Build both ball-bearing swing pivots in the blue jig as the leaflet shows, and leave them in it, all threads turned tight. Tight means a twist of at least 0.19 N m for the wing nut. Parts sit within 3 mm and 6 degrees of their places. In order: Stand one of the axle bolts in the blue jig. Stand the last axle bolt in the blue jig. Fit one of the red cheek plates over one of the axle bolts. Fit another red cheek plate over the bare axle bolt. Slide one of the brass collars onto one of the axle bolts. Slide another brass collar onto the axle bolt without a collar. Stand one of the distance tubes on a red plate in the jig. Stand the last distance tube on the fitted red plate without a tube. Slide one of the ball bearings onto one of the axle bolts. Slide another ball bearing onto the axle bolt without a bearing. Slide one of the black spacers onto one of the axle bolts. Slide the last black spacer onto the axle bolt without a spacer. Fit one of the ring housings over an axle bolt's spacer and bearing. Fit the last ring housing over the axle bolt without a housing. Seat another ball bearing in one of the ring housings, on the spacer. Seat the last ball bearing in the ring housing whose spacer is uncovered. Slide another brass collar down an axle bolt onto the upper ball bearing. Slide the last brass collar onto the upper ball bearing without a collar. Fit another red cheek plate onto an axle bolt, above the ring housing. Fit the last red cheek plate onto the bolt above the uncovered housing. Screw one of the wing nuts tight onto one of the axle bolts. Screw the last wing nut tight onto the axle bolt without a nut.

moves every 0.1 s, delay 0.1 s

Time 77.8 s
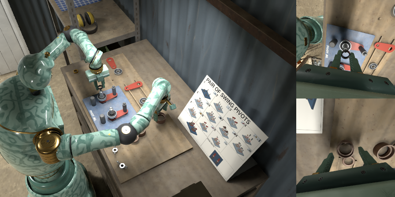C549 R513795477500600500443500418077e473749417 L433774508500600500588500547026e393729567

hold
hold
R499509500 L499505500
R499518500500501500500 L499511500
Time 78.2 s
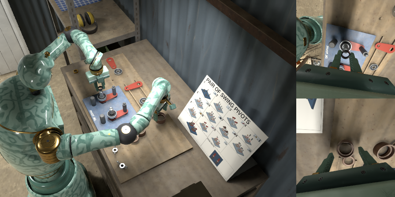C549 R513794478500600500442500418077e473749417 L433775507500600500588500547026e393729567

R500521499 L499516500
R500517499 L499518500
R499510499 L499521500
R500503500500500500460 L499523500
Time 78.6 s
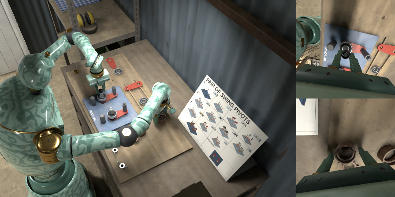C549 R513803477500600500442500419077e473754416 L433781507500600500588500547026e394734568

R500500500500500500460 L499519500
R499499500500500500460 L499511500
R499499500500500500490
R499499500500500500490
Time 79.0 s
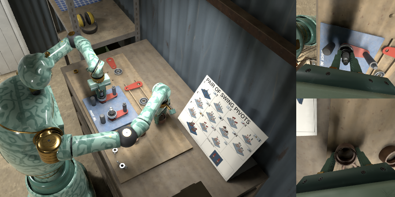C549 R513804477500600500442500419059e473755416 L433789508500600500588500547026e394739568

R499499500500500500490 L499500500
hold
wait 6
R499491500 L499500500500500500514
R499481500
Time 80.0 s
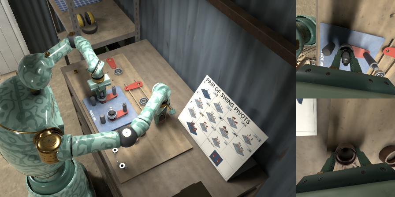C549 R513804478500600500442500419060e473755416 L433789507500600500588500547026e394740568

R496466501500498499500 L498499500
R492455502500497500500 L499497500
R483452506500494500500 L499489500
R473457510500490500500 L499480500
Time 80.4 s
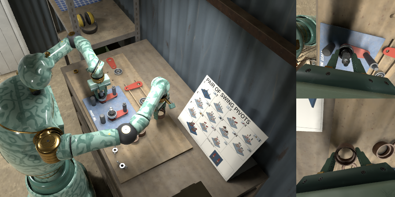C549 R511791478500600500444500417060e473747416 L433789508500600500588500547040e394739569

R462465514500485500500 L500468503
R455471517500482501500 L502461509
R449478519500480501500 L507469526
R444484521500478501500 L513484545500500500531e482503514
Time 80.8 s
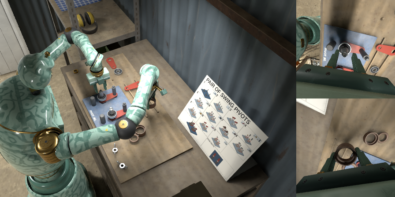C549 R497776483501600500462500408060e473738417 L433777509500600500588500547040e392730568

R442490523500477501500 L516499557
R442494523500477501500e495501519 L517508561
R441497522500477501500 L518512562
R441499522500477501500 L517513562
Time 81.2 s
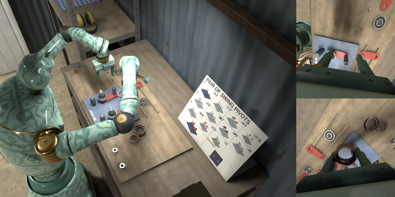C549 R473771492501600500494500400060e471736422 L440774532500600499588500547071e384735575

R441500523501477501500 L517515562
R441501523501477501500 L517519560
R444502521500478501500 L514526551
R450503518500480501500 L511531540
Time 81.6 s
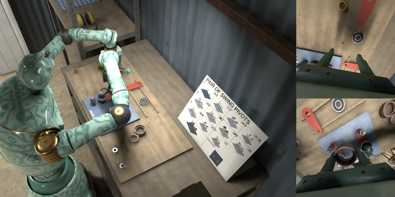C549 R448772502500600500527500404060e466736434 L447781558500600499588501547071e380743578

R464506513500486501500 L507529524
R478507508501492501500 L503522510
R490504503501496500500 L501513502
L500504500
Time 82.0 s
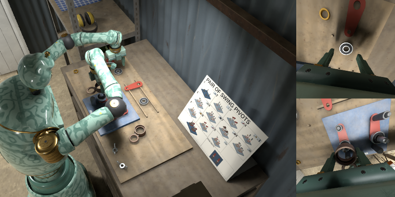C549 R432774507500600500547500412060e461737443 L450792570499600499588501547071e380751579

L499500500501500500500
hold
R500500499
R499506499499501501500
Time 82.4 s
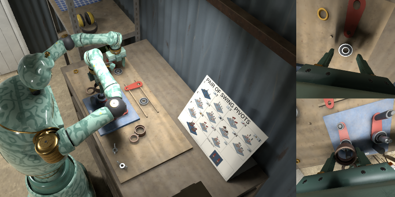C549 R431775508500600501548500412060e461737443 L450794570500600500588500547071e380751579

R499513499499502501500 L500499499
R499521500
R499525500
R499522499e502520499
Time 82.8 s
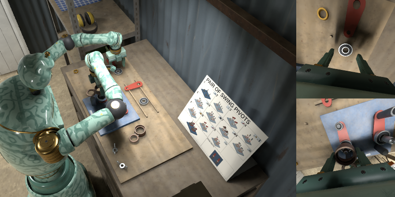C549 R431781508499600500547500412060e462741443 L450794570500600500588500547071e380751579

R499516499
R500511499
R500509499
R500508500
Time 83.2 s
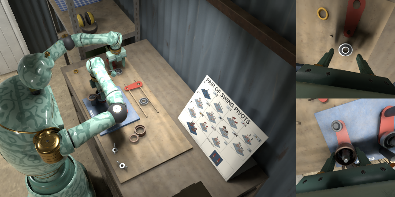C549 R431789508499600500547500412060e462748443 L450793570500600500588500547071e380751579

R499506500
R499503500
hold
hold
